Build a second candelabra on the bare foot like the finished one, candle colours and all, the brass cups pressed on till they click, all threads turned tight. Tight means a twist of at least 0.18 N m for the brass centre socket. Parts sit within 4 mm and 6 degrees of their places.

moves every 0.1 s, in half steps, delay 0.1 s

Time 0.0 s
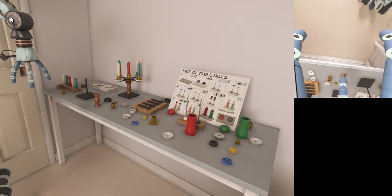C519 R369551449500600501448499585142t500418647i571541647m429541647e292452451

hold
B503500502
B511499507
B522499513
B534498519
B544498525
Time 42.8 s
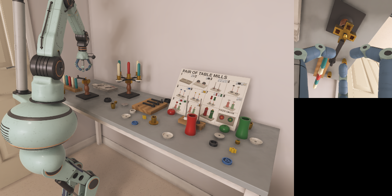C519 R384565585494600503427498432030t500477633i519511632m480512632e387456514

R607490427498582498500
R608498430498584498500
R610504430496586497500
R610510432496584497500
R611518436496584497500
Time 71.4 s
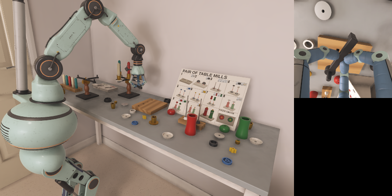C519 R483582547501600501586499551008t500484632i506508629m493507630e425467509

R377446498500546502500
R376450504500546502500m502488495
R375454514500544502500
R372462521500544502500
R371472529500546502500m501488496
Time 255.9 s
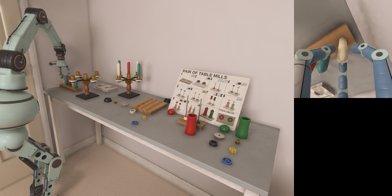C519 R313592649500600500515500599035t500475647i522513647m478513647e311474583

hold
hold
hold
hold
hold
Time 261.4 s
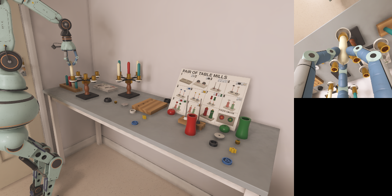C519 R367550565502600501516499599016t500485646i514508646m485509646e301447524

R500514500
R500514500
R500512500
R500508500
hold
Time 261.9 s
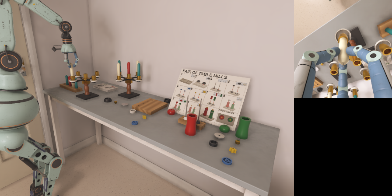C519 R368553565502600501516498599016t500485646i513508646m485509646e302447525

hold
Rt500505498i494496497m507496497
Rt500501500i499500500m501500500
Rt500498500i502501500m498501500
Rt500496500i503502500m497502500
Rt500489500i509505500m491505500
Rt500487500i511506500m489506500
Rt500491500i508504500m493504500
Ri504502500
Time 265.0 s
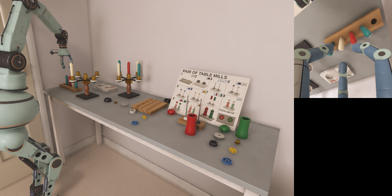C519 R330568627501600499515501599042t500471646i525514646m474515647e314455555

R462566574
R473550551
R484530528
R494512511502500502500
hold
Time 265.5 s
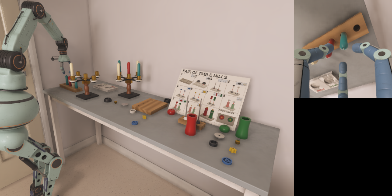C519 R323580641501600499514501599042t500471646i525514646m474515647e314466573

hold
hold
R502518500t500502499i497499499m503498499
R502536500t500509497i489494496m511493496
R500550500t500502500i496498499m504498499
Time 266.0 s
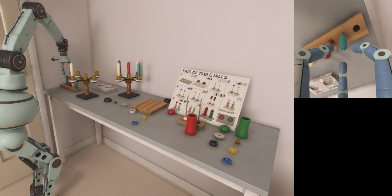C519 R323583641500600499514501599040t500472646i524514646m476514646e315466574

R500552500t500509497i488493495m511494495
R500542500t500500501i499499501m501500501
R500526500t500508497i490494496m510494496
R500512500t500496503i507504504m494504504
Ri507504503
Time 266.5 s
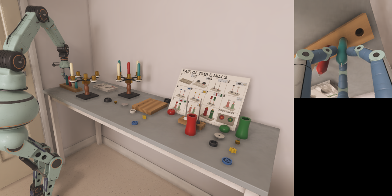C519 R323593641500600499514501599018t500481644i513508643m486508643e316471579

Rt500494503i509506504m491505504
Ri504502501m496502501
Rt500503500i498499500m502499500
Rt500506500i495497500m505497500
Rt500506500
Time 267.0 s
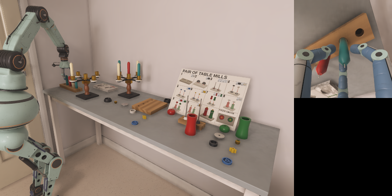C519 R323594642500600500514500599032t500477647i521512647m479512647e316471580

Rt500506500i496497500m505497500
Rt500506500i495497500m505497500
Rt500506500i495497500m505497500
Rt500502500i499500500m505497500
Rt500504497i495497497m505497497
Rt500508495i490494494m510494494
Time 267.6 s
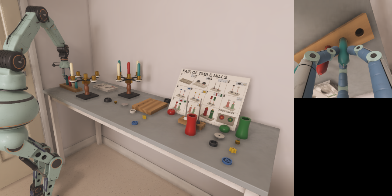C519 R323593642500600500514500599018t500484648i516509648m485509648e316471580

Rt500510495i487493493m511493493
Rt500508497i490494495m510494495
R500490500
R500476500
R500462500t500508496
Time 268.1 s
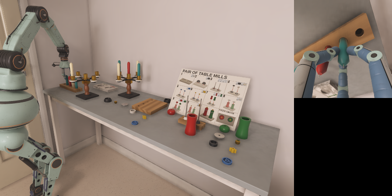C519 R323593642500600500514500599016t500485647i515508647m486508647e316471579

R500454500
R500434500
R500410500
R507390493
R518380486t500509496i489493494m511494494
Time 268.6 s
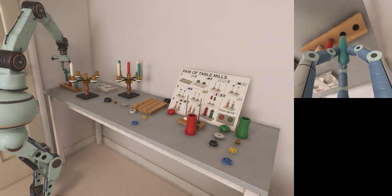C519 R323577642500600500514500599016t500485646i515508647m486508647e314464572

R536388471500502500500t500510495i487492493m512493493
R556400455t500511495i486492492m514492492
R575422439
R588442429
R595456422
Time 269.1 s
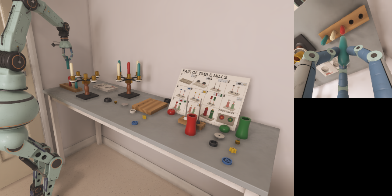C519 R335549632500600501515499599016t500485646i515508646m486508647e314455554

R597466422
R599472420
R601476421
R601482421
R603486421496502497500
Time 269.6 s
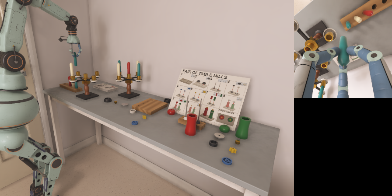C519 R360540611499600501515499599016t500485646i515508646m486508647e316451541

R603494421
R603502421
R602512417
R600522416
R594528418
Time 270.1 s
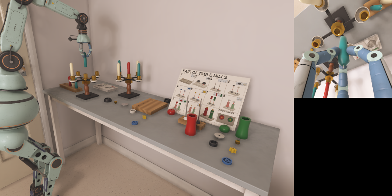C519 R387538589499600500516500599016t500485646i515508646m486508647e321451539

R585530425
R566526440
R548520458
R525512477t500510495i487492493m513492492
Rt500507497i490494495m509494495
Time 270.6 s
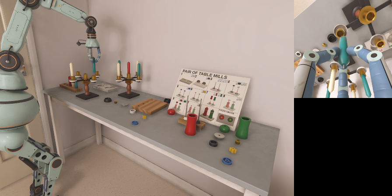C519 R406544572500600500516500599016t500485646i515508646m486508647e332455539

hold
R500500500
hold
R496502499
R490504497
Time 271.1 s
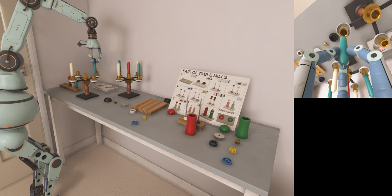C519 R408545570500600500516500599016t500485647i515508646m486508647e332455539

R487508494
R485514494502500500500
R490516497
R496514497
R500510500
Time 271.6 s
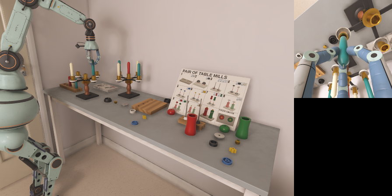C519 R405548569500600501516499599016t500485647i515508646m486508647e330454538

R500510500
R500510500
R500512500
R500514500
R500514500
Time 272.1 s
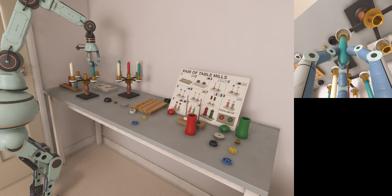C519 R405551569500600500516500599016t500485647i515508646m486508647e331455539

R500514500
R500512500
R500508500
hold
hold
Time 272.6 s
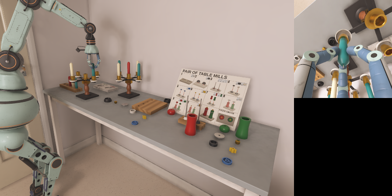C519 R405554569500600500516499599016t500485647i515508646m486508647e332455539

Ri492494496m509495495
Rt500503499i496497498m504498498
Rt500499500i501500500m499500500
Rt500497500i502501500m498501500
Rt500496500i504502500m496502500
Rt500487500i511507500m489506500
Ri509506500m491506500
Rt500492500i506504500
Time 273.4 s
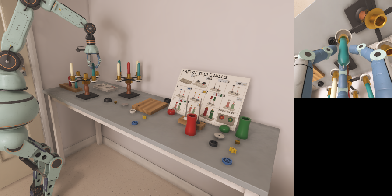C519 R405554569500600500516499599033t500475647i522512647m479512647e332455539

Rm498502500
Rm499500500
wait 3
R500486500
R500468500
R498450500
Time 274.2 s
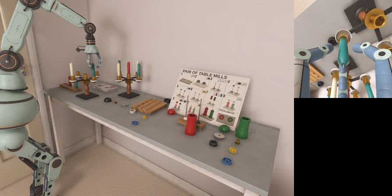C519 R405553569500600500516499599043t500471647i525515647m475514647e332455539

R498438502
R484448514
R464466531
R438490554
R418506572
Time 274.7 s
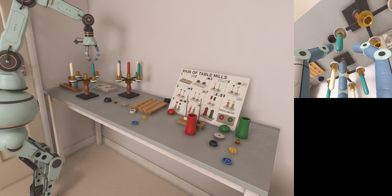C519 R401540572500600500516499599043t500471647i525515647m475514647e326452537

R409520579
R405528580
R406534582
R409540581
R407548580502498502500
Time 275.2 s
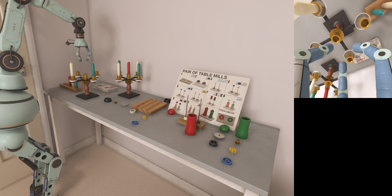C519 R377546593501600500516500599043t500471647i526515647m475514647e318451539

R409552579
R411558579
R413564577
R417568576
R419570576
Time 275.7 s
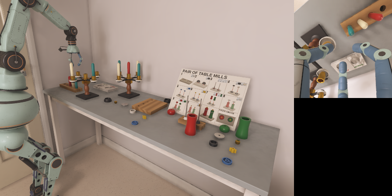C519 R353560614501600500515500599043t500471647i526515647m475514647e318453548

R424570573
R433570566
R449558550
R465544534
R483524518
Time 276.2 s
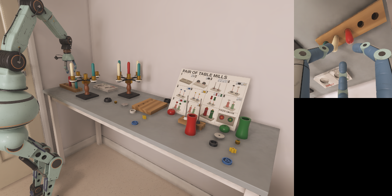C519 R335577631500600499515501599043t500471647i526515647m475514647e318462566

hold
R500502500
hold
Rt500503500i498499500m502499500
R500512500t500505499i496497499m505497499
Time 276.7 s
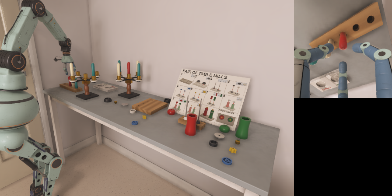C519 R333581634500600500515500599043t500471647i526515647m475514647e318463569

R500528500t500502500i499499500m501499500
R500542500t500506498i494497498m506497498
R498552498t500501500i500500501m501500500
R498544500500498500500t500505498i494497498m506497498
R500530500t500498501i501500501m499501501
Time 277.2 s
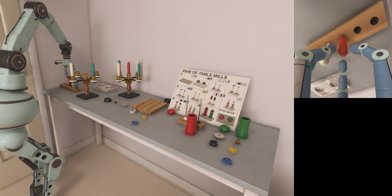C519 R333589634500600500515500599032t500477646i521512646m480512646e319466573

R500516500500500500500m498501501
hold
hold
Rt500502500i498499500m502499500
Rt500505500i496498500m504498500
Rt500505500i495498500
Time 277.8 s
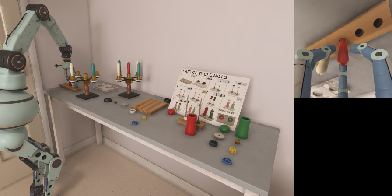C519 R332593634500600500515500599032t500476647i521512647m479512646e320468575

Rt500505500i495498500m504498500
Rt500505500i496498500m504497500
Rt500505500i496497500m504497500
Rt500505500i496497500m504497500
Rt500501499i499499499m501499499
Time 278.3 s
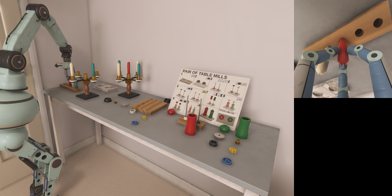C519 R332593634500600500515500599018t500484647i515509647m485509647e320468575

Rt500505497i494496496m506496496
Rt500509495i489494493m511493493
Rt500511495i486492493m514492493
R500490500i487493493
R500474500
R500460500m513493493
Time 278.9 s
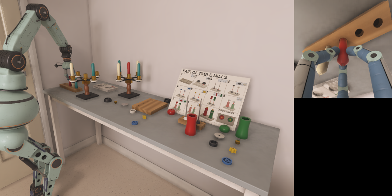C519 R332592634500600500515500599016t500485646i514508646m486508646e320468575

R500452500
R502432500
R502404500
R509386493
R522382483
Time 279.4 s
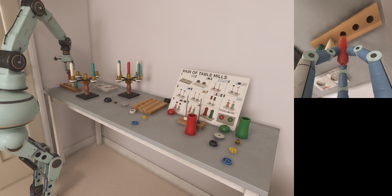C519 R333576634500600500514500599016t500485646i514508646m486508646e317461566

R547390466
R567406450
R583422436498502500500
R590438429
R595450424
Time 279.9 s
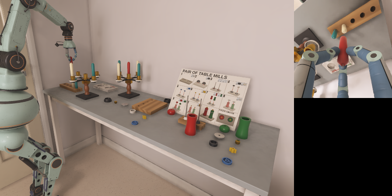C519 R346548623500600500515500599016t500485646i514508646m486508646e316453549

R599460420
R600478418
R600500416
R594516418
R587526423
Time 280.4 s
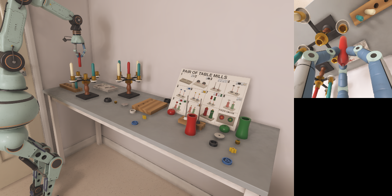C519 R372540602499600500515500599016t500485646i514508646m486508646e318451540

R569526437
R548522456
R527514477
hold
hold
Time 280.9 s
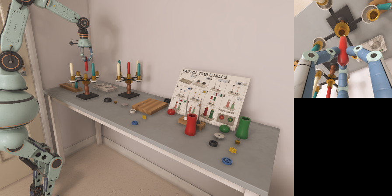C519 R388545587499600500515500599016t500485646i514508646m486508646e322452540

hold
R492502497
R487504492498502498500
R483508492
R485512492
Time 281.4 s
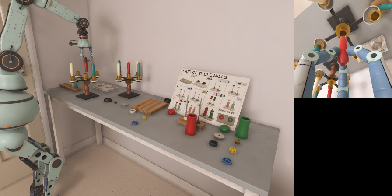C519 R387546587500600500515500599016t500485646i514508646m486508646e321451539

R493514495
R496514499
R500510502
R500510500
R500510498
